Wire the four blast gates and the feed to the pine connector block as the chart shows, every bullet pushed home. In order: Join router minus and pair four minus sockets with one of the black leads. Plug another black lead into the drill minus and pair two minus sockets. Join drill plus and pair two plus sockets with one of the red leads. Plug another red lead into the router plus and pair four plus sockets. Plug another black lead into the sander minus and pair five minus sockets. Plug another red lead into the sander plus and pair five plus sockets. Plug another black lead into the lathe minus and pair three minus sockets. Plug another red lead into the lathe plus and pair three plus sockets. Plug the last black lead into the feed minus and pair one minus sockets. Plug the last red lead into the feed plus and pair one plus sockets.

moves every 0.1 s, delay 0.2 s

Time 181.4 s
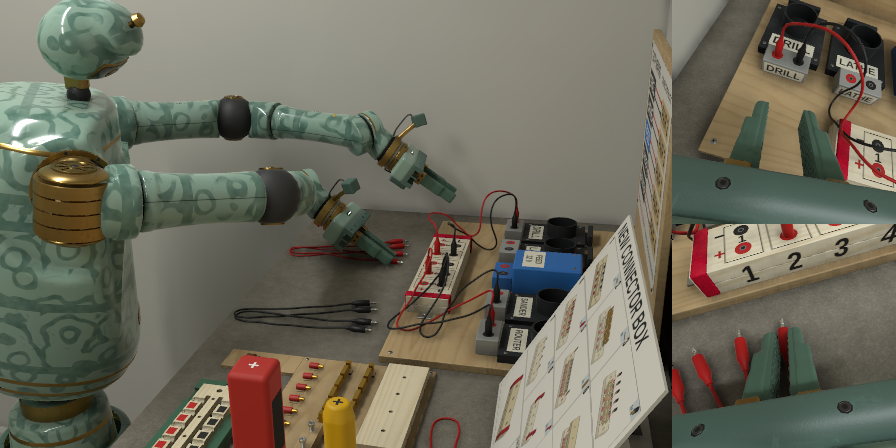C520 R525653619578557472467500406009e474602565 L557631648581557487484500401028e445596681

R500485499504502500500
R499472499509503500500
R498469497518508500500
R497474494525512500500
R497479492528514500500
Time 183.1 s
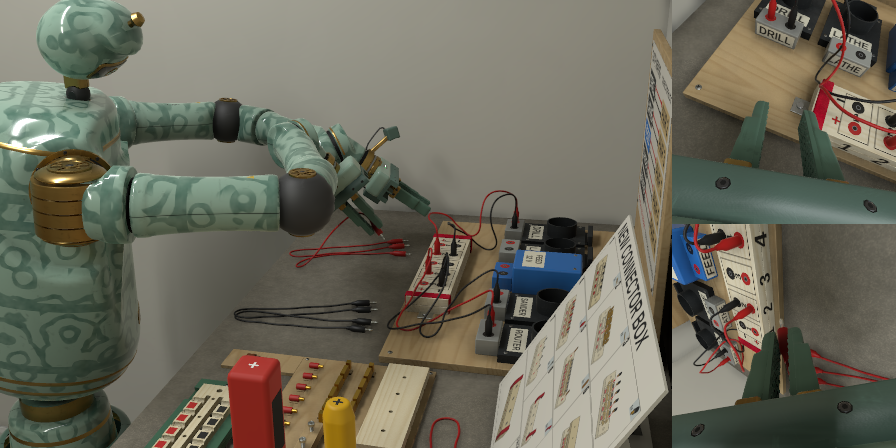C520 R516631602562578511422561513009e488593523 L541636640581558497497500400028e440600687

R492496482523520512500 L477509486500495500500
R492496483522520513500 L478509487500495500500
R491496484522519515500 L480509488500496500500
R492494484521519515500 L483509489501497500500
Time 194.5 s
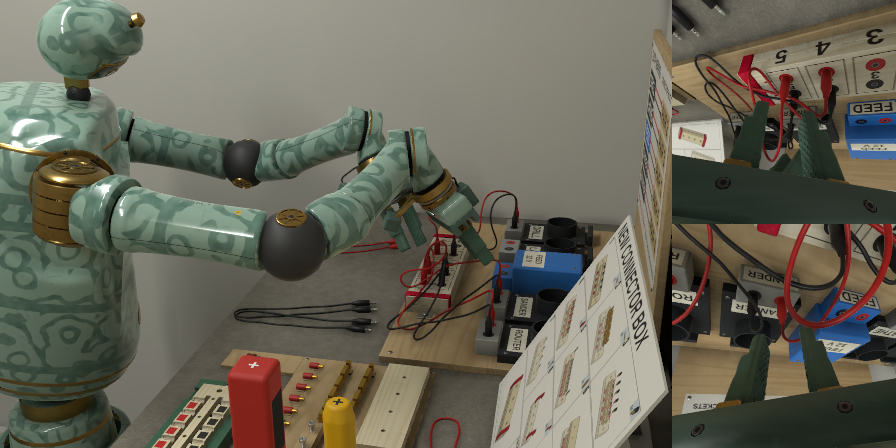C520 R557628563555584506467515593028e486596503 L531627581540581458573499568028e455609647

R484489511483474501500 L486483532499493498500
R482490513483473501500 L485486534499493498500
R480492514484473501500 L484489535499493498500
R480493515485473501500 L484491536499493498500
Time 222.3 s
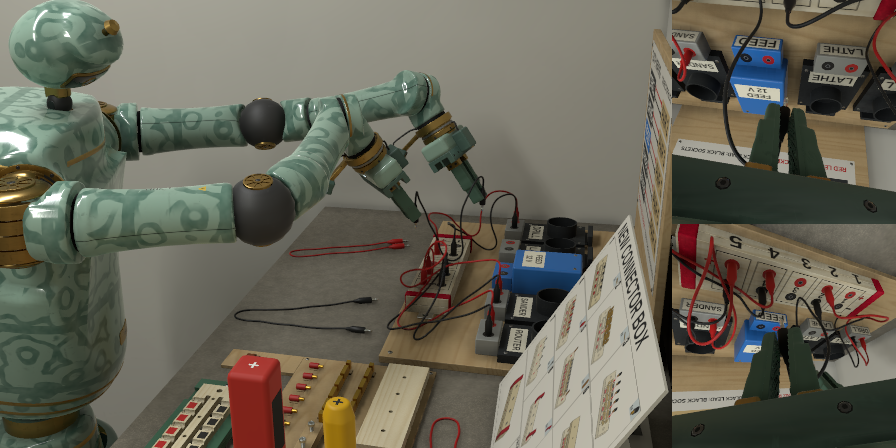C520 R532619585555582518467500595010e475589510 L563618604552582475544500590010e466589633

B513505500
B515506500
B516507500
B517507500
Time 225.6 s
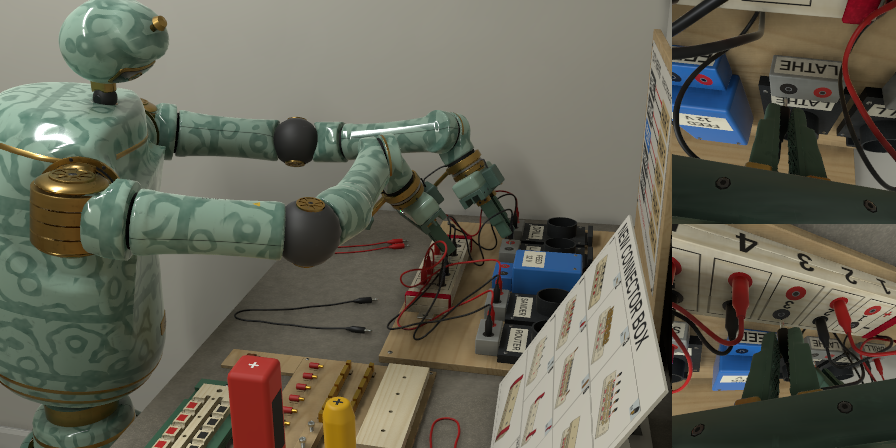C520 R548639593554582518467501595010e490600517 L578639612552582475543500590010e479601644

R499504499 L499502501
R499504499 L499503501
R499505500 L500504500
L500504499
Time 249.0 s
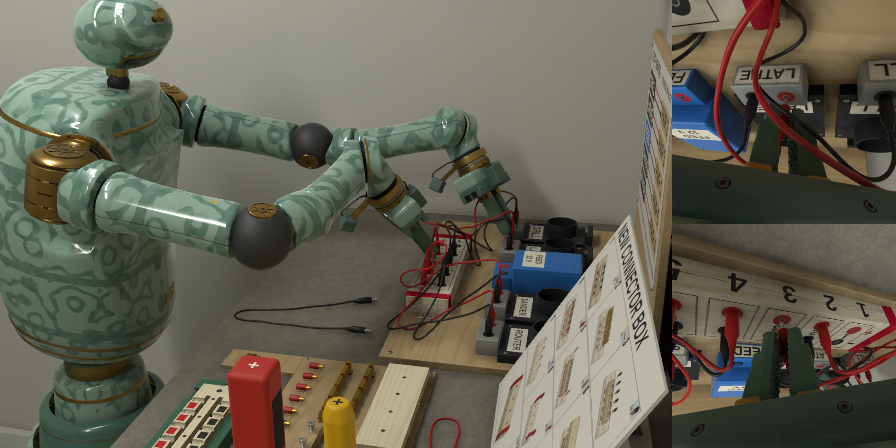C520 R541640595555582518468501595009e473603524 L580641620545582465562500579009e486607660

hold
hold
R500507500 L500508500501500501500
R501512500499500502500 L500513500501500502500
R501513500499500503500 L500514500501500503500
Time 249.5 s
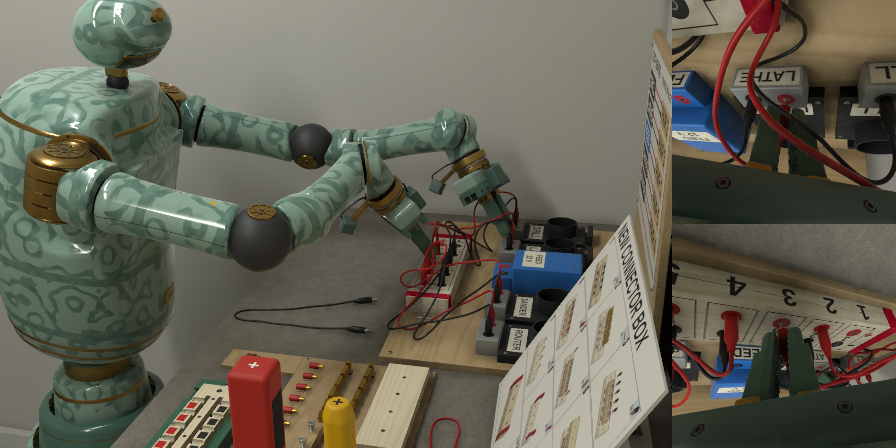C520 R541641595555581518468501595009e473604524 L580642620546582465562500579009e486608660

R501515500499500504500 L501516500502500503500
hold
R501510500
R500504500499500501500 L500505501500500501500
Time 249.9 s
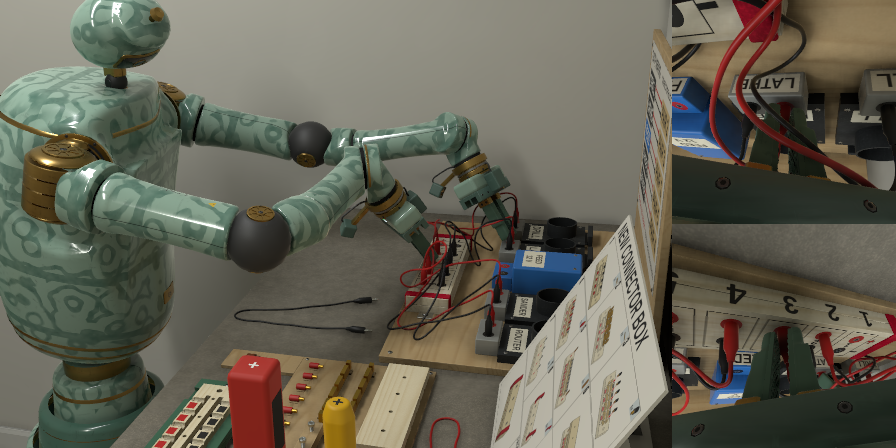C520 R541643595554582518468500595009e473605524 L580644620545582465562499579009e487606659

R500498500500500500500 L500499501499500500500
R500496500 L499497501
R500496499500500499500
hold
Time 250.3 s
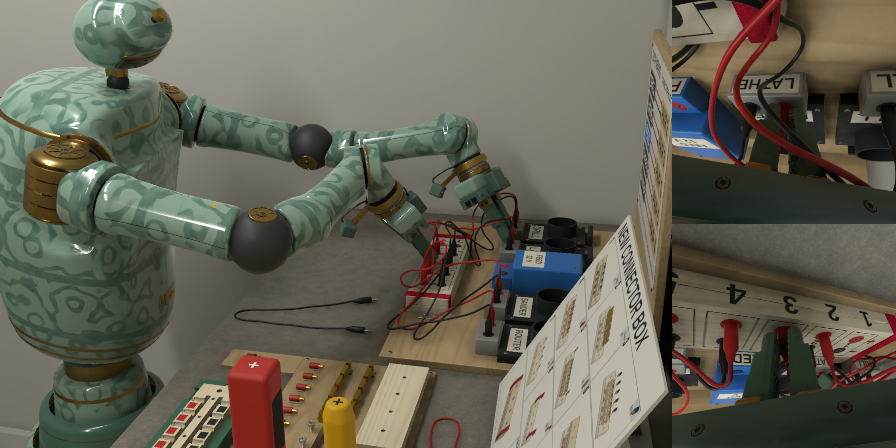C520 R541643595554582518468500595009e473605524 L580644620545582465562500579009e486608660

hold
R500497499500500499510 L500498500500500499510
R500498499500500499507 L500499500500500499507
hold
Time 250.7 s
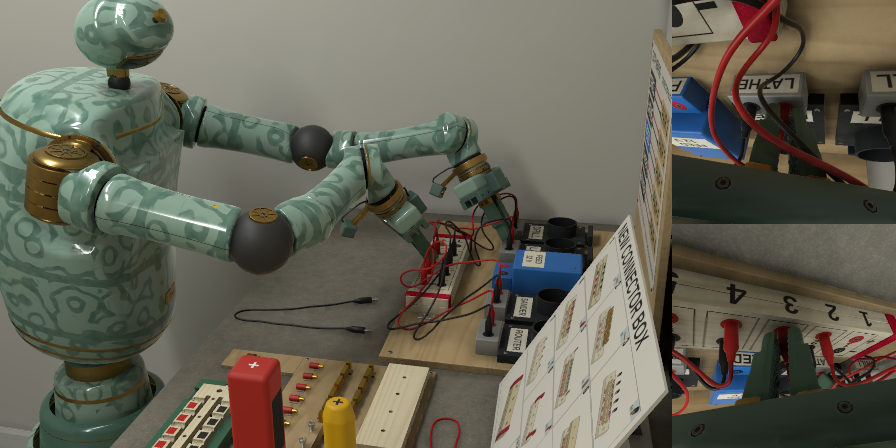C520 R541643595554582519467500594010e473605524 L580644620545582465562500579009e486608660

R499499500 L499501500
R494487498 L498497501
R488474496499499500512 L496493502
R486469495495494497500 L495491502
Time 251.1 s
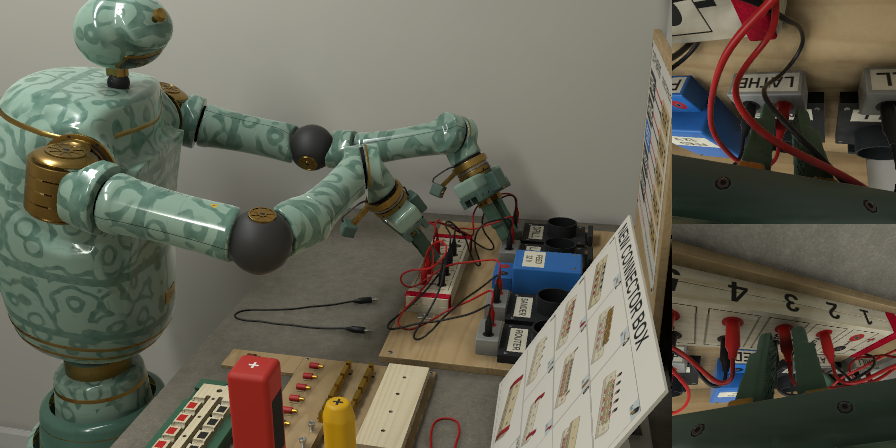C520 R541642594555582518467501595016e473604523 L580643620545582465562500579016e486608661

R488471494489489495500 L495491502
R490476492484484493500 L496491502
R490479491480480491500 L497491503
R489484488479478491500 L496491503
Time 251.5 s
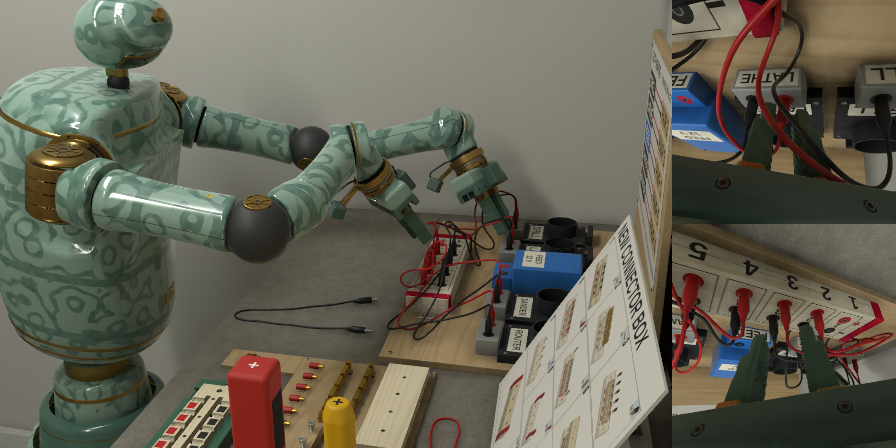C520 R536629592557581516457512590028e473596519 L578640621546582465562500579016e486610663

R489486486478478492500 L496491502500500500512
R489489484477479492500 L496491502
R488490483477479492500 L496491502
R488492482477480493500 L497490502
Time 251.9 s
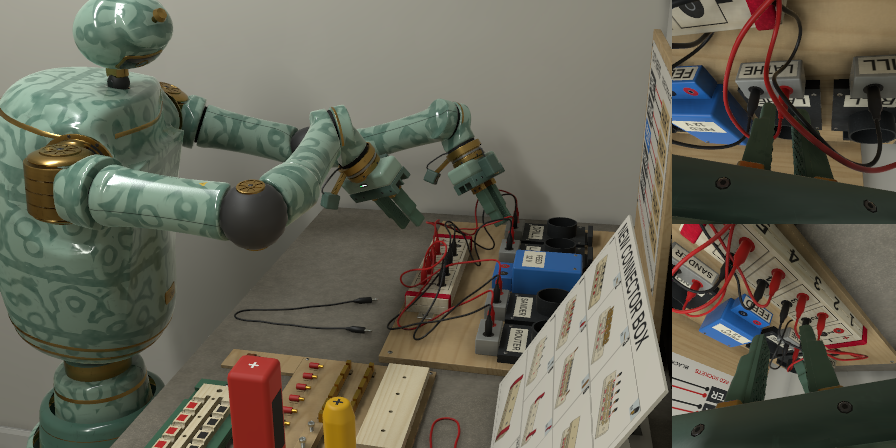C520 R531623587562578509436544563028e471591514 L577636622546582465562500579029e486610665

R488493482477480494500 L498489501
R487495481476480495500 L498487501
R487496480476481495500 L498486501
R487497480475481495500 L498485500
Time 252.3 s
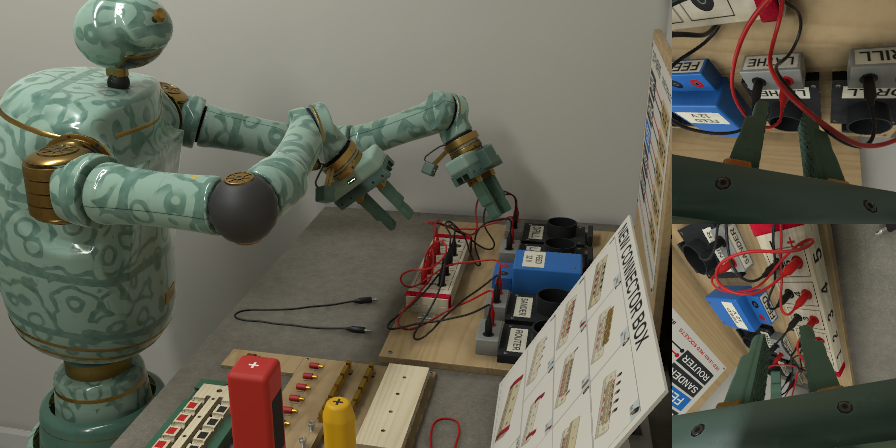C520 R525619579567574503427565522028e468587508 L576632623546582465562500579028e486609665

R487497480475481496500 L499486500
R487498479475482496500 L499487500
R487499478475482496500 L499486501
R486499478474482497500 L499485500
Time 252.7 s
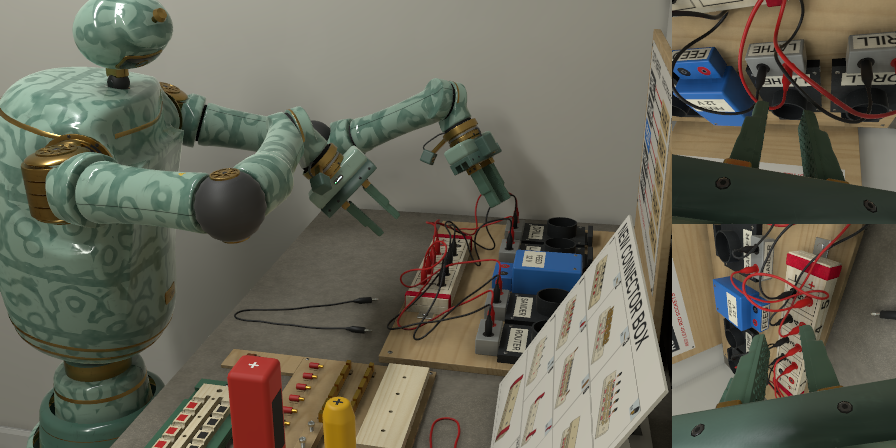C520 R520618571571570496431568475028e465584502 L576626623546582465562500579028e487606665

R486499478473483498500 L498486500
R486500479473484498500 L499486500
R487500479473484499500 L499486501
R487500479473484500500 L499487500
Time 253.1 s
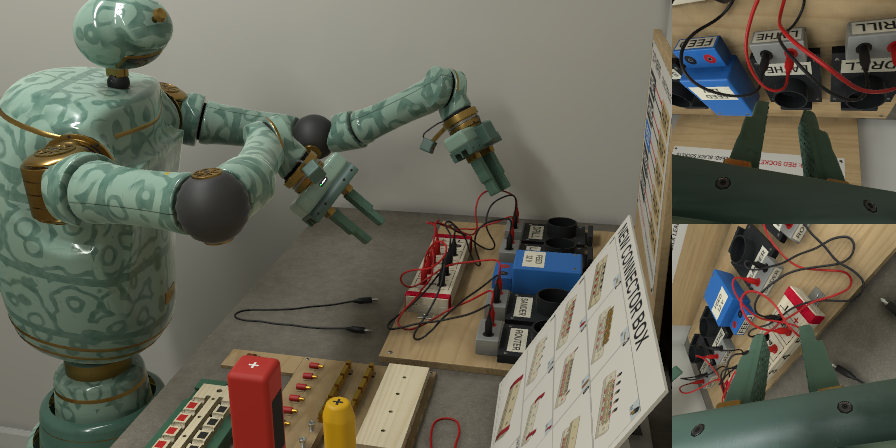C520 R513618562575565489445552434028e460582496 L575620623546582465562500579028e488603665

R487500478473484500500 L500487500
R487500479473485500500 L501489499
R488500481474486500500 L502493498
R492500489483492500500
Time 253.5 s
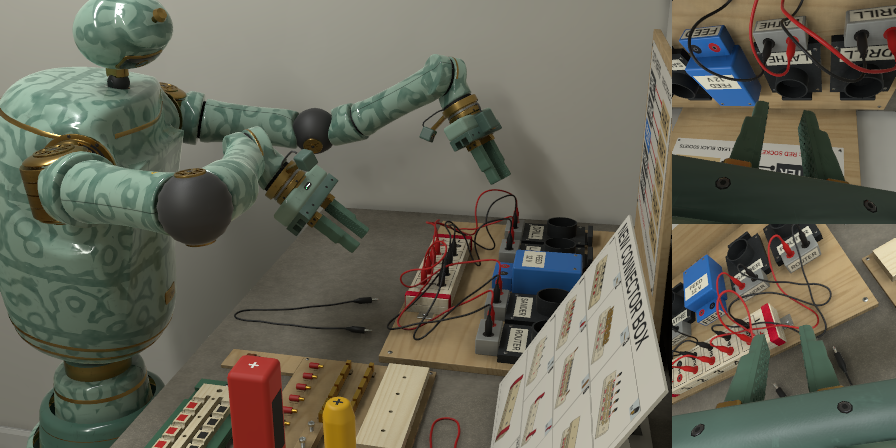C520 R507618553578560482465519408028e455581491 L576615623545582465562500579028e488599664

L500499500
hold
R500499500500500500500
hold
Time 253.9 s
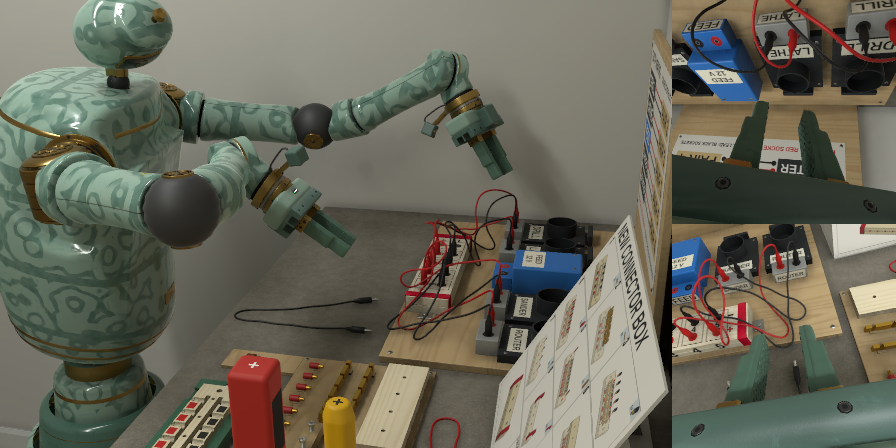C520 R505619549580557478474500403028e454580490 L576614623545582465562500579028e488598663

hold
L499499500
L499496498502502499500
L497490494506507495500
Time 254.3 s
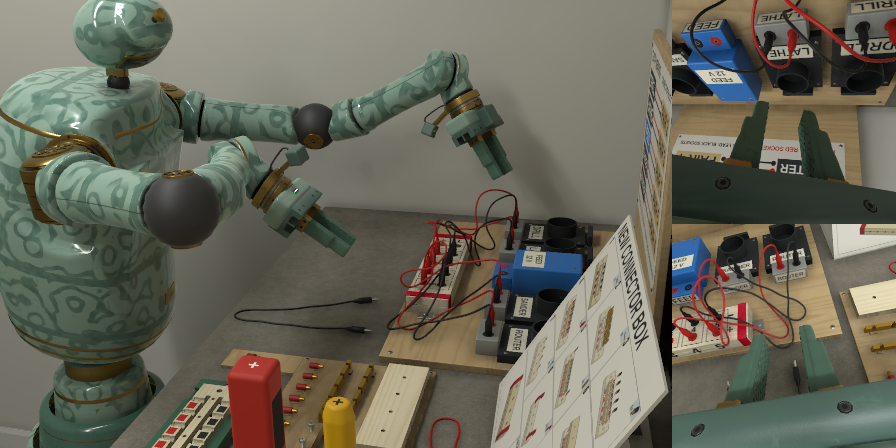C520 R505618549580557479474500403028e454580489 L576614623545582465562500579028e488598663

L494480488511514490500e499497503
L490472481517521485500e500495503
L485466473524528480500e501493501
L477465465530534477500e500494500
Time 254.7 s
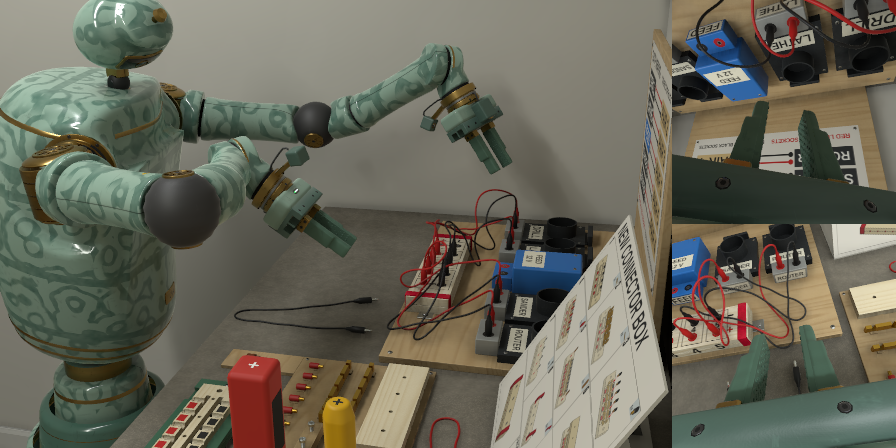C520 R505618549579557479474500403028e454581489 L573604617552579469576473559028e489596664

L468467460535538476500e500493500
L460470456539542474500e501491501
L452479454543545474500e501491501
L446489456546546475500e500492501
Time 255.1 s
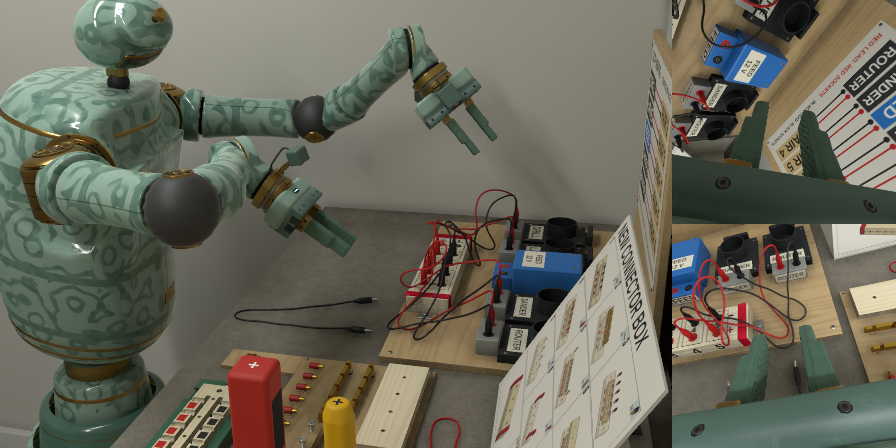C520 R505618549579557479474500403028e454581489 L558591600566570474570429486028e489593664

L442500460546544476500e500492501
L440508465545542478500e500492501
L442515473543539480500e500493501
L448519481539535483500e500494502
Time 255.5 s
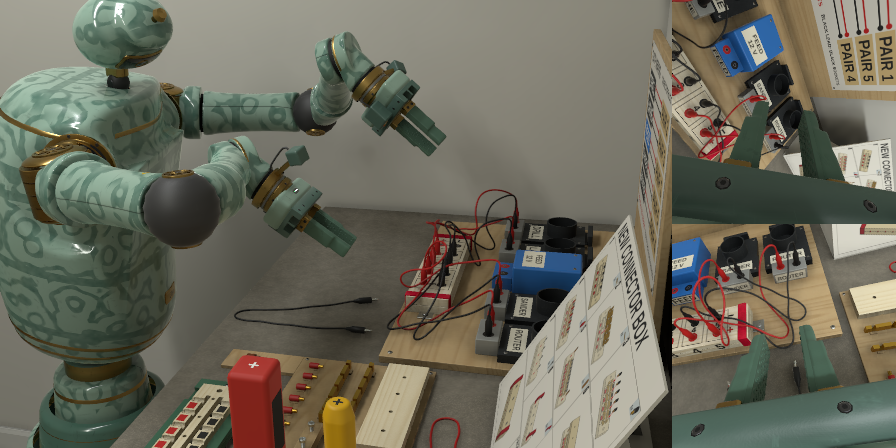C520 R505618549580557479474500403028e454581489 L536591586574562473519443420028e489590664

L455520488533529486500e500495502
L464517494526523490500
L474513497519517493500
L485508499511510496500
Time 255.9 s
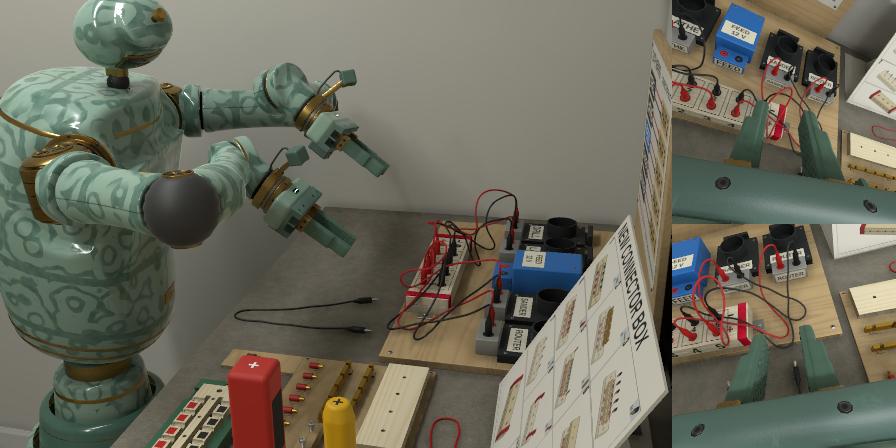C520 R505618549580557479474500403028e454580489 L516599580576557469470489405028e489588665

L494503500
hold
L499499500500500500500
hold
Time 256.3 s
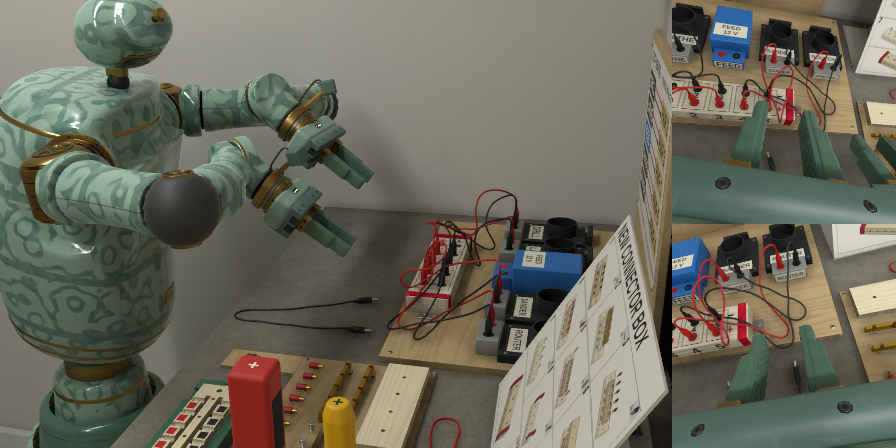C520 R505618549580557479474500403028e454580489 L513601580576557468461500408028e489588665

R500503501 L500501499
R500520500 L500508500
R500539500 L499516500
R499548500 L499520500
R499548500 L500520500
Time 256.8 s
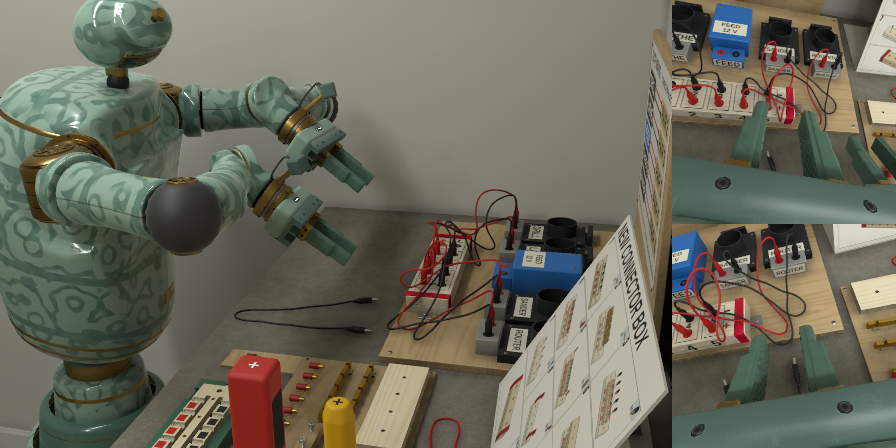C520 R505627549579557478474499403028e455586490 L512605580576557468461500408028e489590666

R499541500 L499518500
R499532500 L499516500
R499518500 L499509501
L499503501
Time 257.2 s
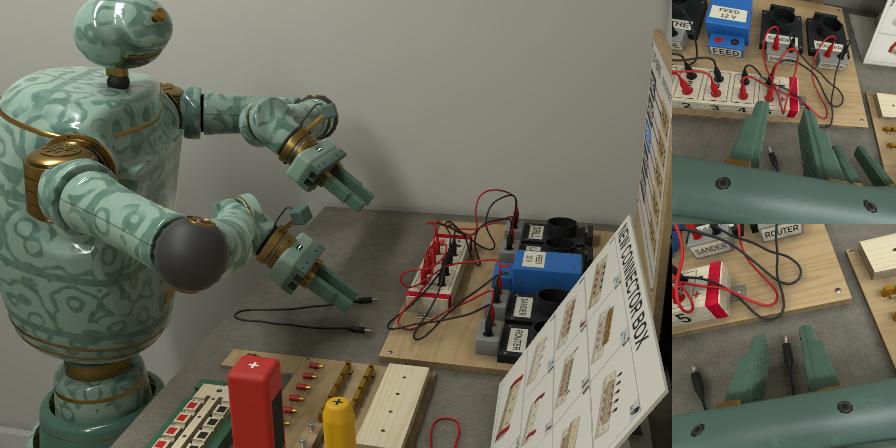C520 R505645549579557478474499403028e455598491 L513613580576557468461500408028e489595666

hold
hold
R504506500500500500492e502499502
R508512500
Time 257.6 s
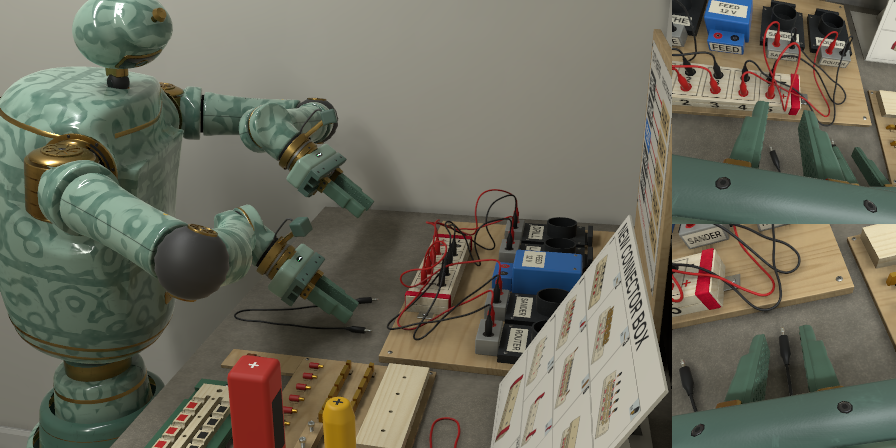C520 R505646549580557478474499403028e455599491 L512613580576557468461500408028e489596666

R507513500
R503511500
R500509500
R499507500
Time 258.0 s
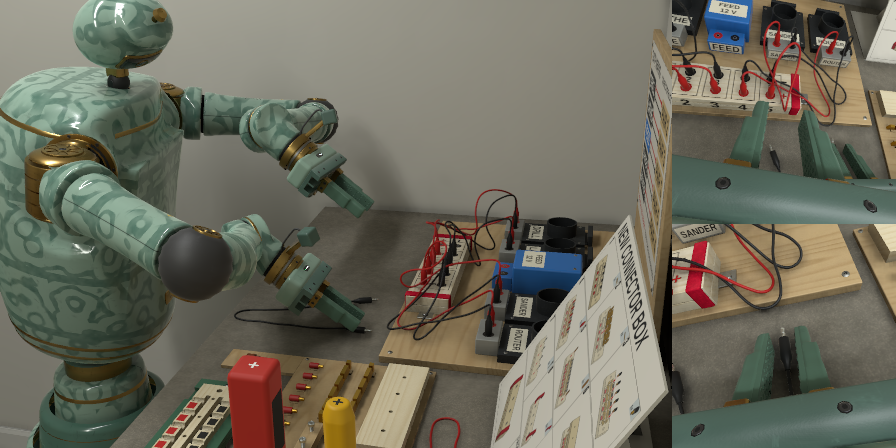C520 R508652549579557478474499403020e456600492 L512613580576557468461500408028e489596666

R499504500
hold
L500500500
hold
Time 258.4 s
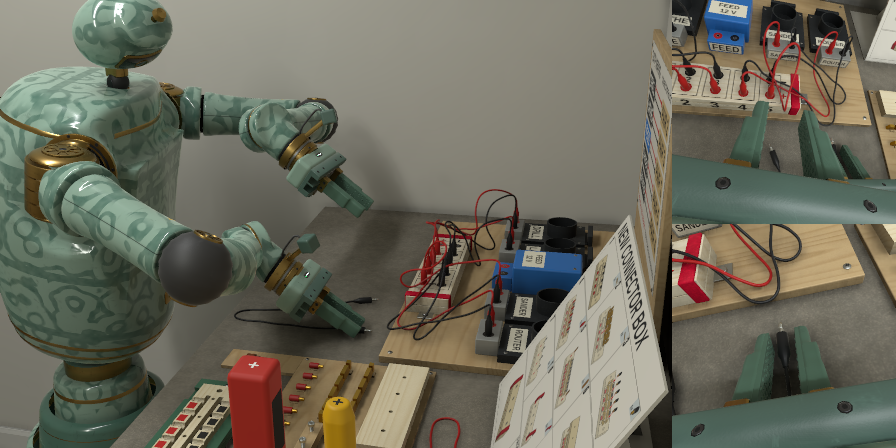C520 R508653549580556478474500403020e456601492 L512613580576557468461500408028e489596666

hold
R500501500
R500500500500500501480
hold
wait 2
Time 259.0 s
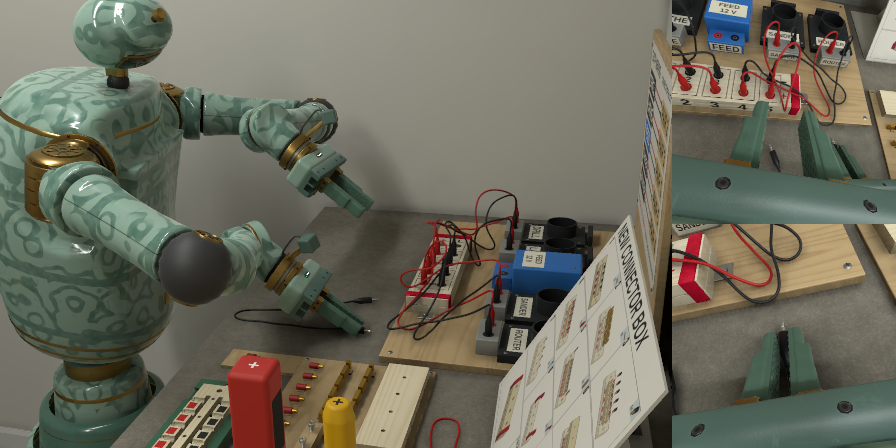C520 R508653549580557478474500403009e456601492 L512613580576557468461500408028e489596666

R499497499501501500500
R499486499503502501500
R500473500507503501500
R500470500516506501500
R499474500525510502500
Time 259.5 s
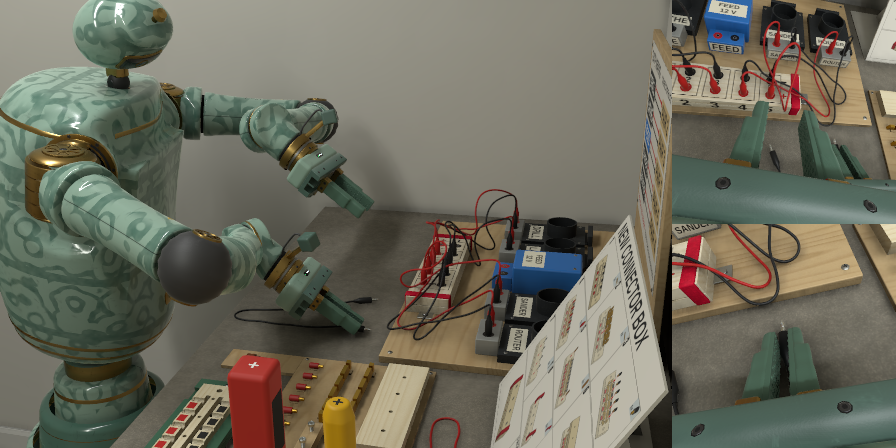C520 R508649548579558479472503404009e455598491 L513614580576557468461500408028e489596666

R499479498529512504500
R500482497528512505500e482488482
R500485497528513506500 L499501500500499500500
R499488497528513507500 L499503500500497501500
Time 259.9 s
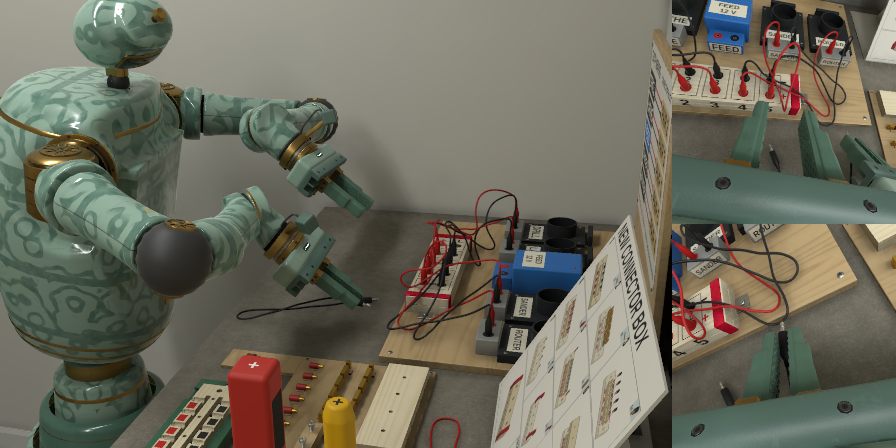C520 R507639548575565490458535416009e448593483 L513613580576557468461500408028e489596666

R499490496527514507500 L499509499500492502500
R500491496526515508500 L498515498501488501500
R500493496525515510500 L497519498501486501500
R500494496525515511500 L497519499500485501500
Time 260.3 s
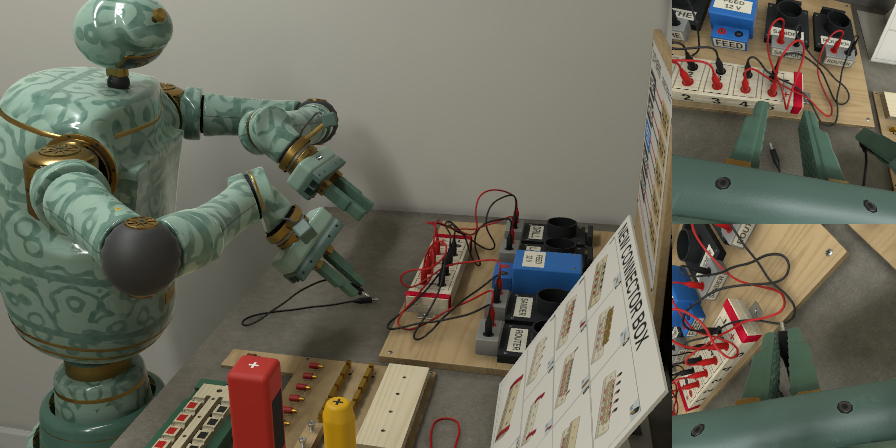C520 R507634546568573505438561451009e440592478 L512618580577559476471500404028e489596662

R499494496524516511500 L497519499500485501500
R499495495523516512500 L496519499501485501500
R499496495523516514500 L496519499501485501500
R500496495522517515500 L497519498500485500500
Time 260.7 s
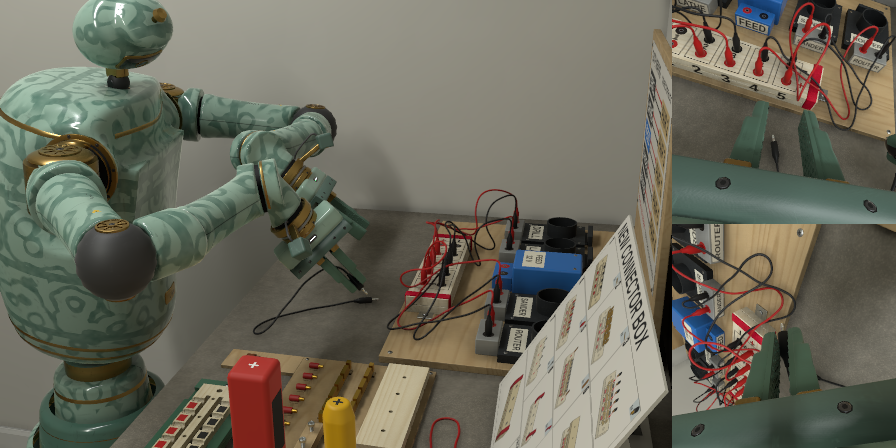C520 R507632544559579519421561491009e434591475 L511626579580560494493500400028e487597652

R500496495521517515500 L497520498500485499500e495495475
R499496496520517516500 L497519499500485499500e495488474
R499496496520517517500 L497519499501485499500
R499496496518517518500 L497519499501485499500
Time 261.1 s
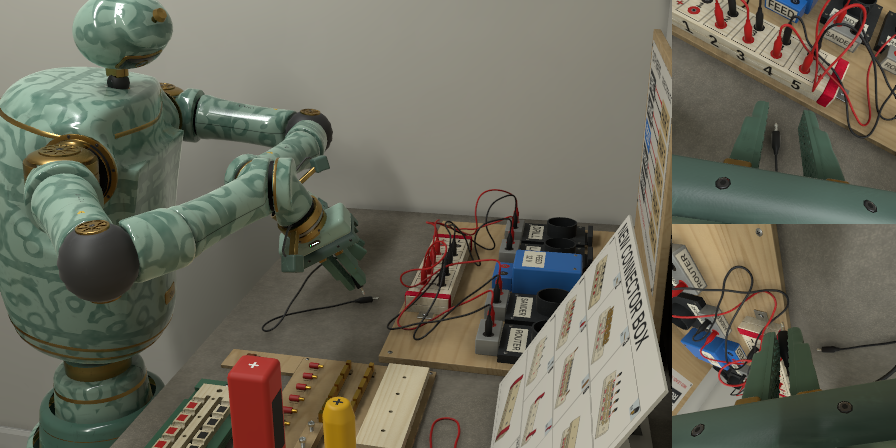C520 R507630543550581530414543525009e431590473 L510634579580560510512500401028e485595641

R499494496518518519500 L497516499500486498500
R499493496516517518500 L497513499500489498500
R499495498509510511500 L498507500500494499500
R500498499503503504500
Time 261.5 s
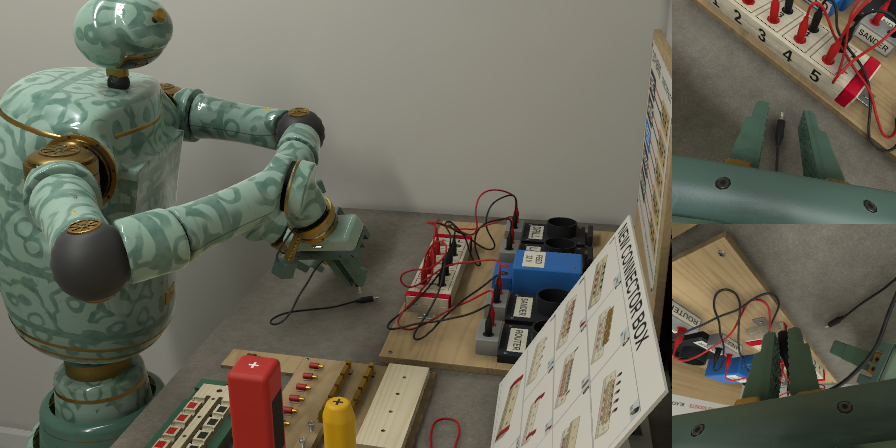C520 R507628541538582543418509556009e430589473 L509641578577557527533500406028e481594631

hold
L499500500
hold
hold
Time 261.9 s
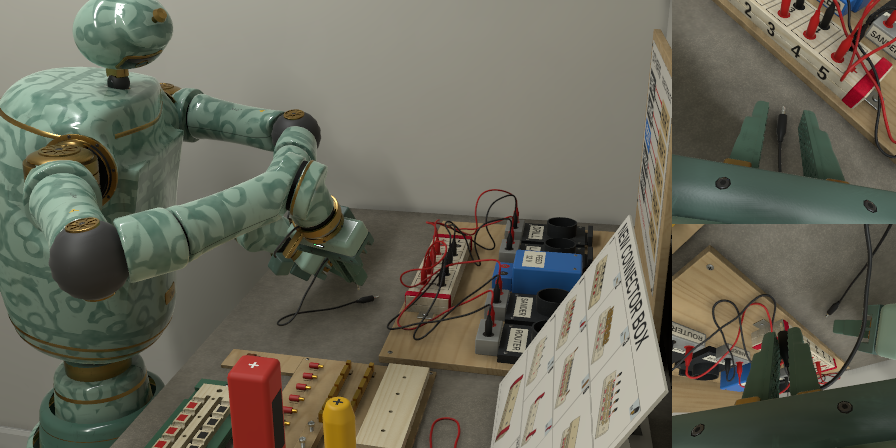C520 R507627540535582545421500561009e430589473 L509643578577557530536500407028e481594630

R499500501
hold
hold
hold
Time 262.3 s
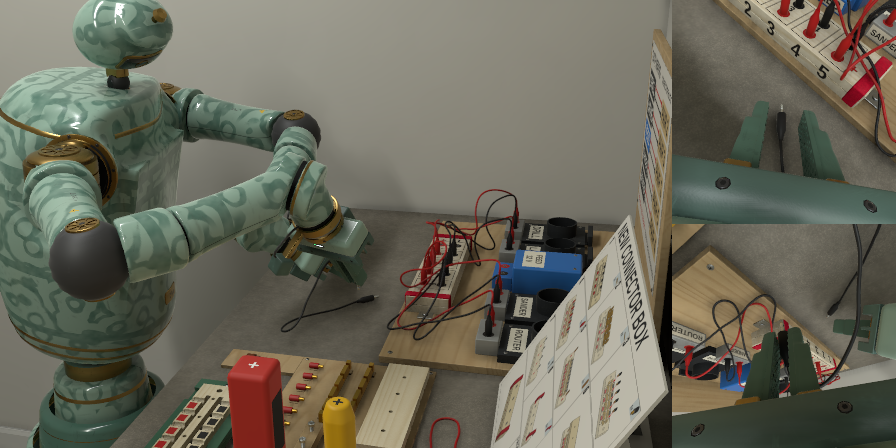C520 R507627540535582545420501561009e430589473 L509643578577557529536500407028e481594630

L500501500500499500492
L505512501500493500500
L510522502500488500500
L509521501500491500500
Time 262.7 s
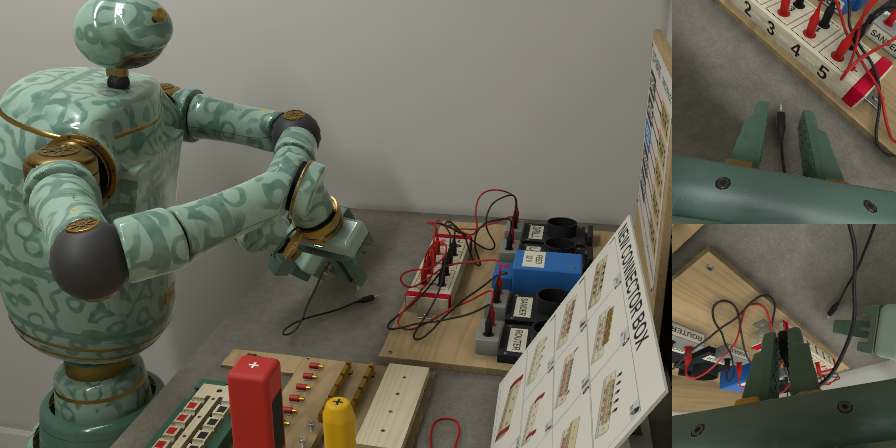C520 R507627540535582545420501561009e430589473 L509644578576557531538500407020e480596629

L504515501
L500510501
L500507501
L500504500
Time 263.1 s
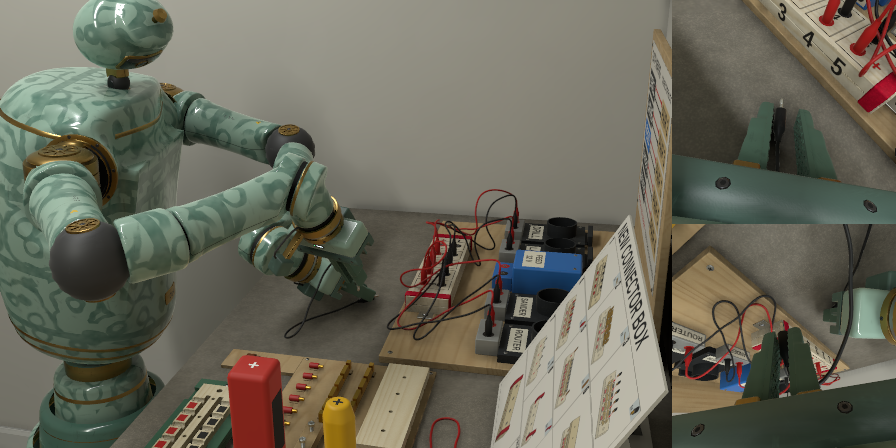C520 R507627540535582545420501561009e430589473 L512652579572557539547500412020e478601626

hold
hold
hold
hold
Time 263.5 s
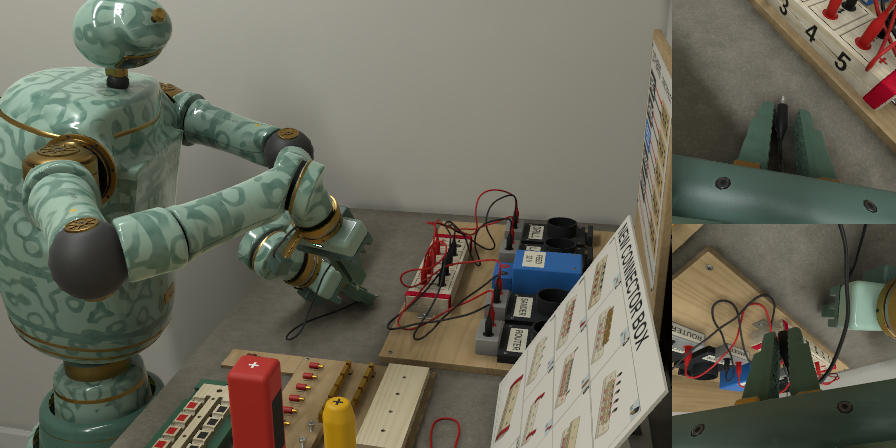C520 R506627540535582545420501561009e430589473 L512653579573557539547500412020e477602626

hold
hold
hold
L500501501500496501500
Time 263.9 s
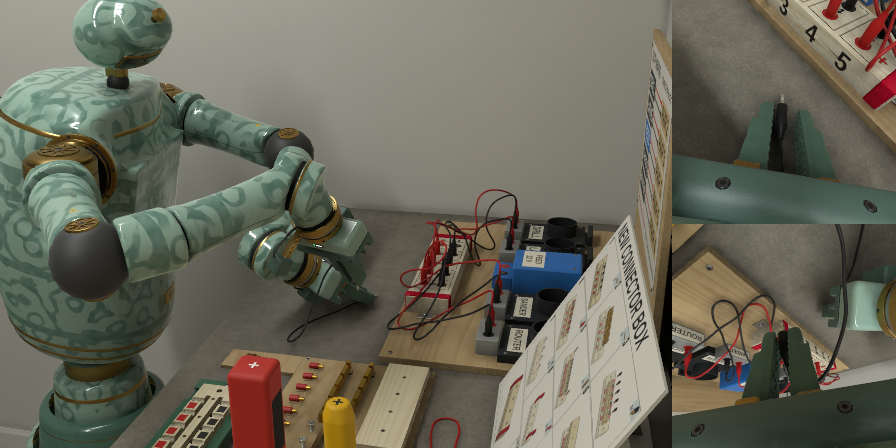C520 R506627540535582545420501561009e430589473 L512653578573557539547500412020e477602626

L500500502500492501480
L501500502500494500500
hold
hold
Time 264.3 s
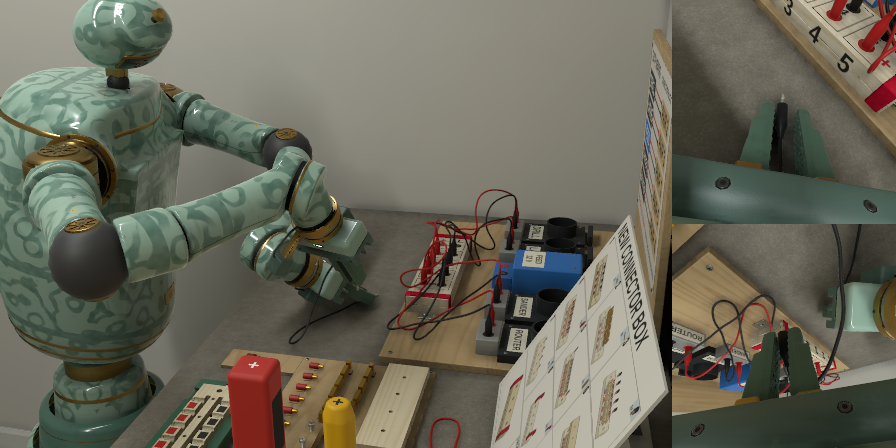C520 R507628540535582545420501561009e430589473 L512653579570557544553500415010e476601624

R502497502500501500500 L500497501
R512488509500503500500 L499484501499499500500
R523478517499506500500e527487515 L500469501496499500500
R529475523499507500500e532482520 L504458505487497500500
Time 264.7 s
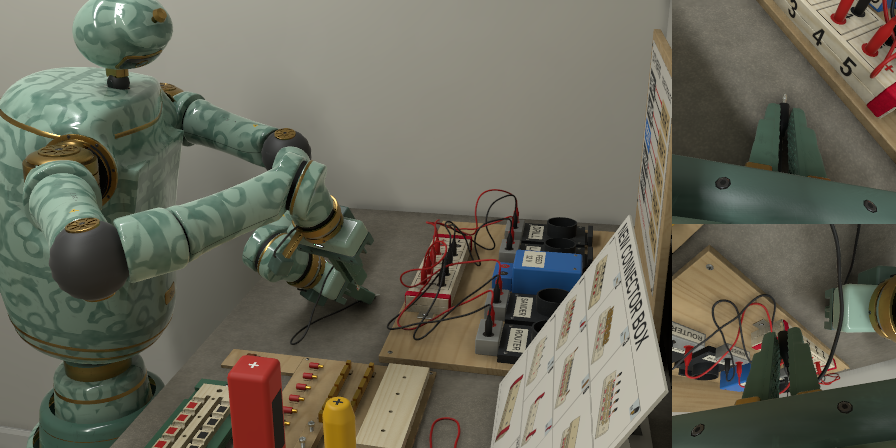C520 R508627541536582545421500562009e432589474 L512652579569557544554500416009e477599624

R532478525499508500500e533485524 L509455509477494499500e517472535
R534482526499508500500 L515458515470492500500e519481548
R535486526499508500500 L520464520468491501500e517492555
R535489527500508499500 L525471524468489503500e513503557
